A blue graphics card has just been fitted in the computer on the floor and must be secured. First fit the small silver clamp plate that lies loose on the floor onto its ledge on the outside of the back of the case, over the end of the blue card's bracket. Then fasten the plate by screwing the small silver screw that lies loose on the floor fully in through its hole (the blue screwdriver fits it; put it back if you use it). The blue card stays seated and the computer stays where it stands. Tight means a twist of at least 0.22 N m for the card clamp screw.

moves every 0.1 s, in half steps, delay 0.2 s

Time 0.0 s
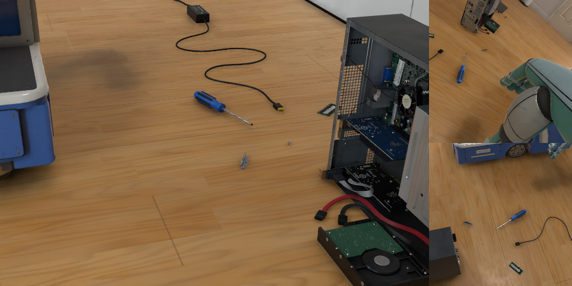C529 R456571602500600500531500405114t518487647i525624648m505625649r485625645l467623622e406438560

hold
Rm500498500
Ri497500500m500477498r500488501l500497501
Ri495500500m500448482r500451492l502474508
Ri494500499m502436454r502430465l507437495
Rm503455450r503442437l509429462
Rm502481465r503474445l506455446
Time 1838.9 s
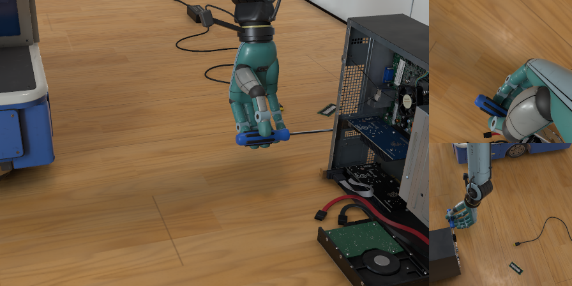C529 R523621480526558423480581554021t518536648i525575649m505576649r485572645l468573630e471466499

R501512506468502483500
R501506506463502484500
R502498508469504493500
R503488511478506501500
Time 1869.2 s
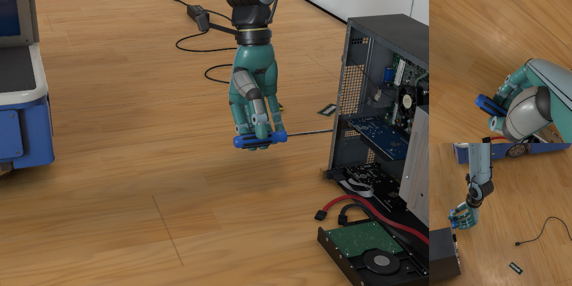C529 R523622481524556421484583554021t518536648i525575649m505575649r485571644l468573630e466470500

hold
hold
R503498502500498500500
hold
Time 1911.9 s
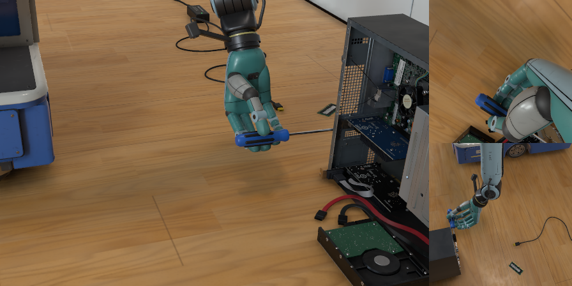C529 R523621481534536413488593534021t518537648i525575649m505576649r485572645l468573630e471472509

R503498502500500500500
hold
hold
R504500509500506500500
R502500515503510499500
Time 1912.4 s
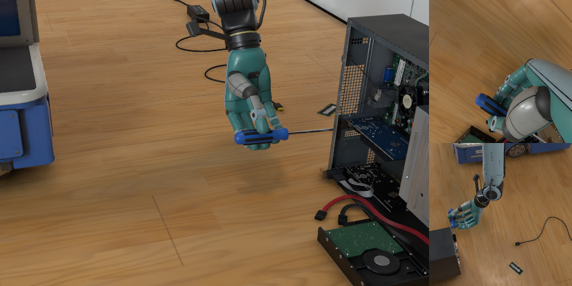C529 R523621481533536413488593534021t518537648i525575649m505576649r485572645l468573630e471472510

R501498514512510503500
R502494508526506507500
R504490500537504509500
R505488496540502511500
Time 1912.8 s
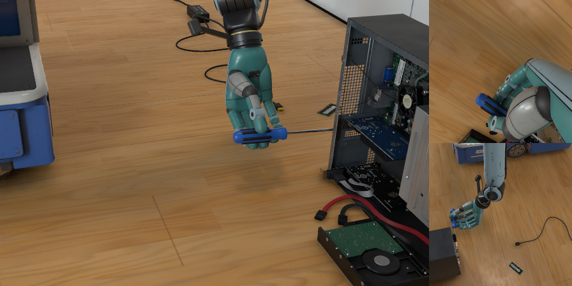C529 R523622483529540413488592538021t518537648i525575649m505576649r485572645l468573630e472471510

R506482490529496513500
R507480485514492516500
R506484490494490510500
R506494494477492500500
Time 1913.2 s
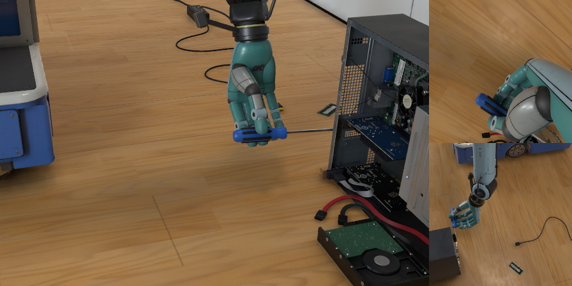C529 R523620482526556421482583553021t518537648i525575649m505576649r485572645l468573630e476463503

R502502501465496492500
R502506504461496488500
R502510504470498484500
R501514503483498482500
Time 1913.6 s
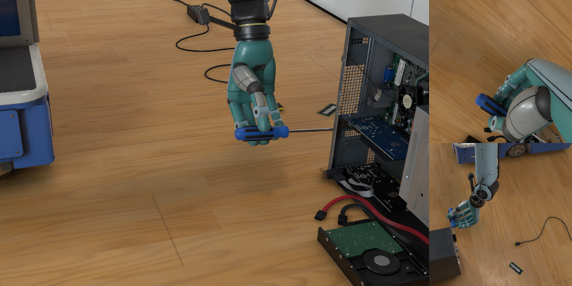C529 R523620481529547416481588543021t518537648i525575649m505576649r485572645l468573630e475465505

R501512503494498487500
hold
hold
R503500502
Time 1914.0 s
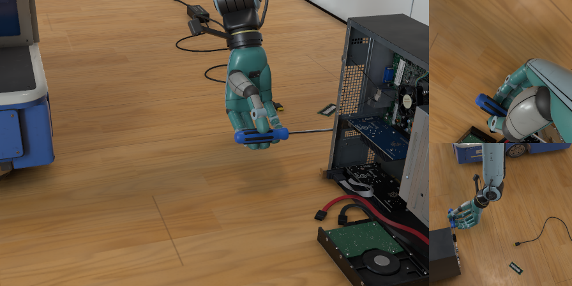C529 R523621481532536412487593534021t518537648i525575649m505576649r485572645l468573630e471472510

hold
hold
R505492496498496503500
R505486491500494507500
R506484490512494512500
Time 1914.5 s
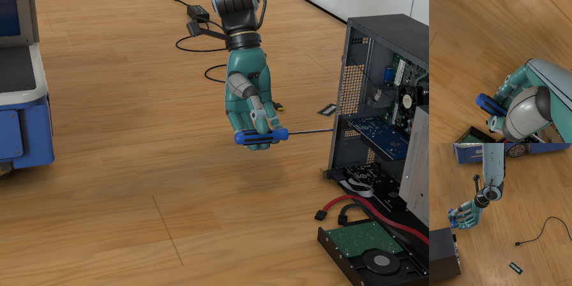C529 R523621481533536413487593533021t518537648i525575649m505576649r485572645l468573630e471473510

R505486491524496515500
R506488494535500515500
R505490496539500512500
R504502493532500501500
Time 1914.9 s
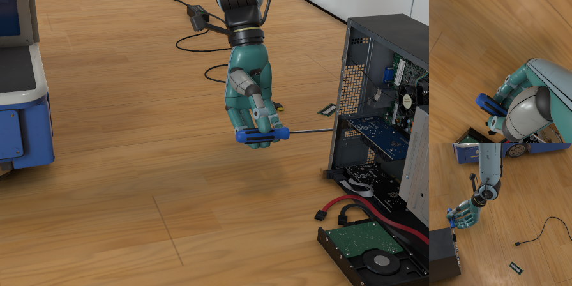C529 R523620480533545417480589541021t518537648i525575649m505576649r485572645l468573630e474467506

R503514495521498492500
R502518497501498484500
R502516501482498484500e479536527
R501512506468500483500e473552547
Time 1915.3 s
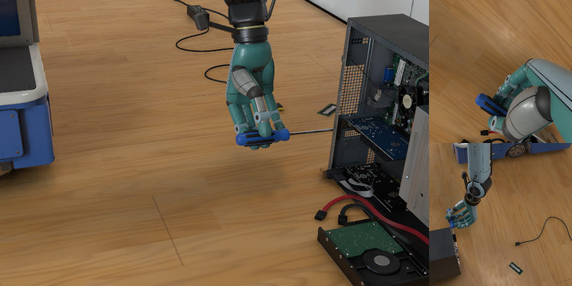C529 R524622479533555424481583552021t518537648i525575649m505576649r485572645l468573630e476463500

R502508508463500484500
R503500511469504490500
R502492515479508499500
R501490514
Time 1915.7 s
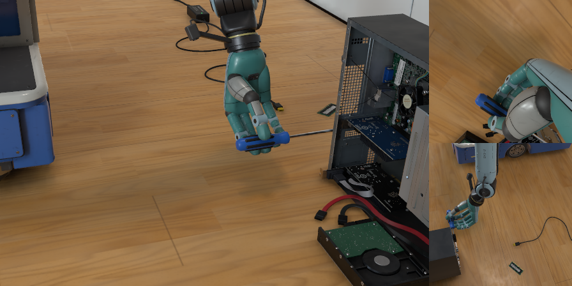C529 R523623479536539416488592538021t518537648i525575649m505576649r485572645l468573630e472471507

hold
hold
hold
R503498502
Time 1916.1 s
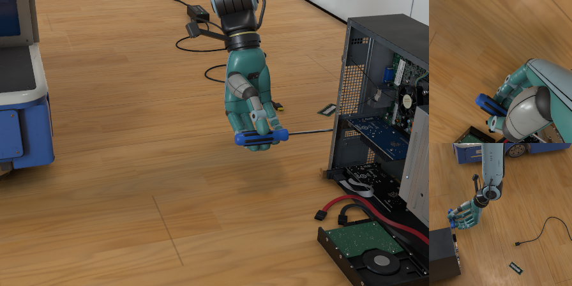C529 R523622481533536413488593534021t518537648i525575649m505576649r485572645l468573630e471472510

hold
R504498500
R506494494499496502500
R507492488500492504500
R506488487511492509500
R506488490523494512500
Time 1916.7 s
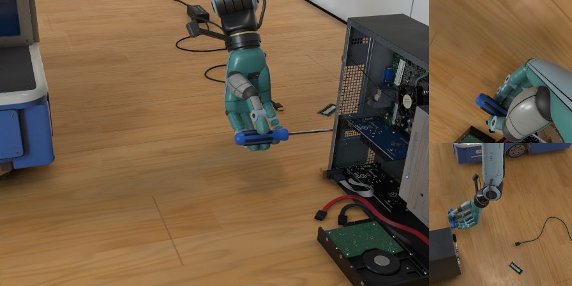C529 R523621480534536413486593533021t518537648i525575649m505576649r485572645l468573630e471472509

R504488493535498515500
R504490498539502512500
R504498509533510504500
R498508522520518494500
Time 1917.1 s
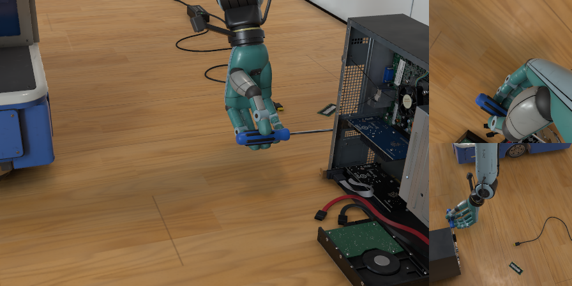C529 R523621479533550420479587546021t518537648i525575649m505576649r485572645l468573630e475464503

R499514525499518490500
R499512521480512487500
R502510513465506488500
R502508508461502488500
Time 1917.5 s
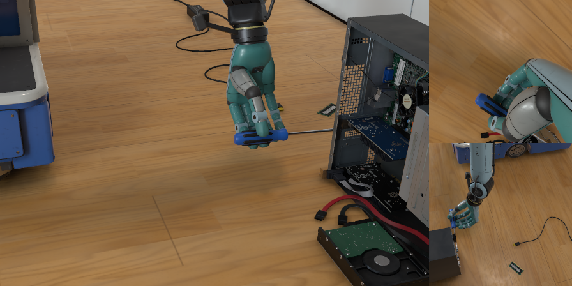C529 R523622482529554421485584552021t518537648i525575649m505576649r485572645l468573630e476463502

R503502499469496493500
R504494493480490497500
R505492491490490501500
hold
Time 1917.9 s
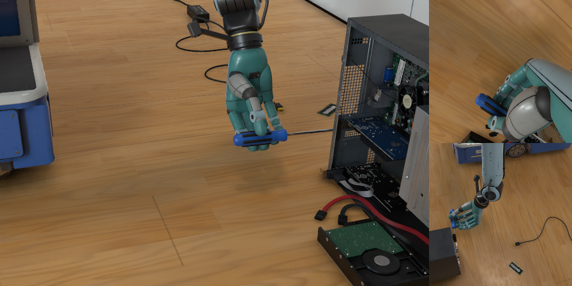C529 R523622482531537412490593536021t518537648i525575649m505576649r485572645l468573630e471473510

hold
hold
hold
R504496493500494500500
R506496487502490501500
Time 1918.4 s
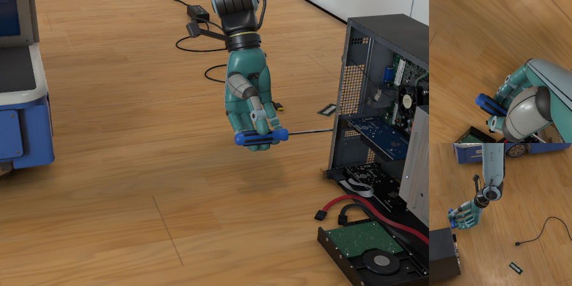C529 R523622481533536413488593534021t518537648i525575649m505576649r485572645l468573630e471473510

R507492485513490506500
R505492489525492509500
R505490491537496513500
R504490498538500514500
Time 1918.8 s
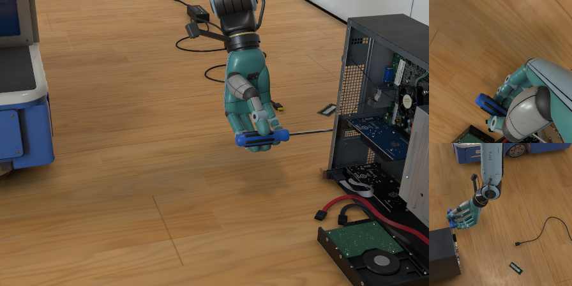C529 R523622479536539415485592536021t518537648i525575649m505576649r485572645l468573630e472469507

R503492511531512510500
R500496526517522503500
R499502528498522496500
R500506523479514492500
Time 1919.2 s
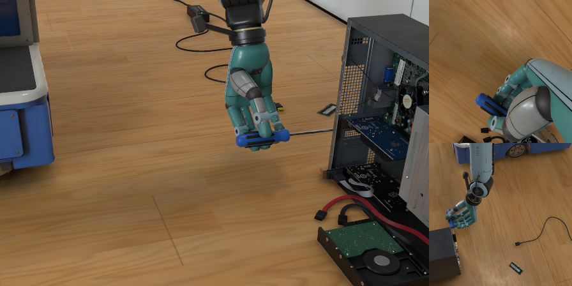C529 R523621480532555423480583552021t518537648i525575649m505576649r485572645l468573630e476463501

R501508514464506490500
R502506508460502489500
R503504499469494490500
R504498490481490493500
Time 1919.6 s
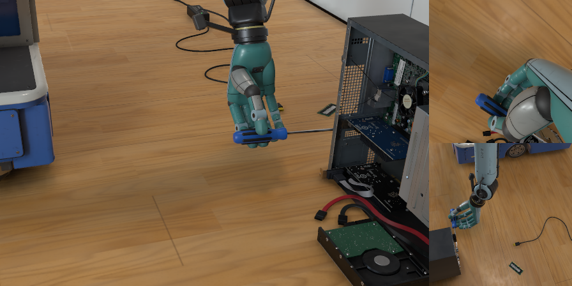C529 R523622482527546416487589544021t518537648i525575649m505576649r485572644l468573630e473470508

R505496489490488496500
hold
R504498498
hold
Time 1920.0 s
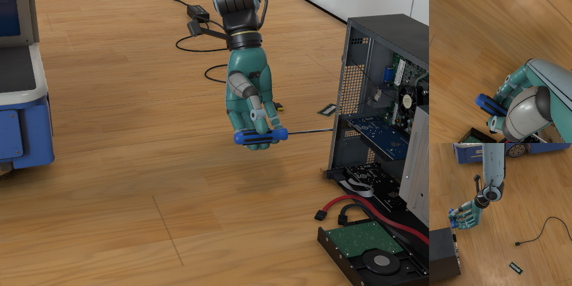C529 R523622481532536412489593534021t518537648i525575649m505576649r485572645l468573630e471473510

hold
R502506504503502495500
R501512506505502491500
R502510504516502493500
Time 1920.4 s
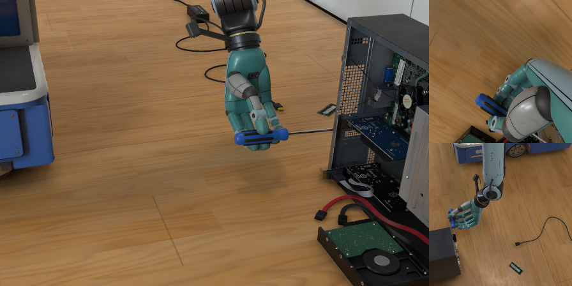C529 R523622481533535413489593534021t518537648i525575649m505576649r485572645l468573630e471473510

R502502501528500501500
R504494498538500507500
R506490494540498511500
R506486487529492513500t497520494m500494498r501499500
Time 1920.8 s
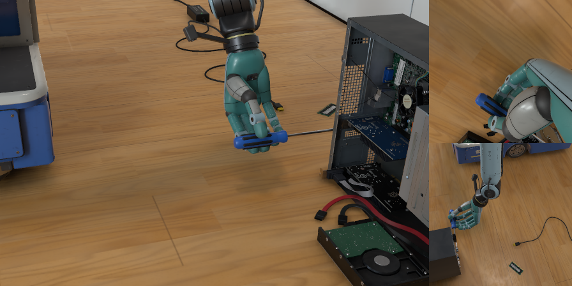C529 R523623481533544417490589544021t518537648i525575649m505576649r485572645l468573630e472469507

R507484481514488511500
R508490484494488506500
R505496491478492498500
R503504499466496491500
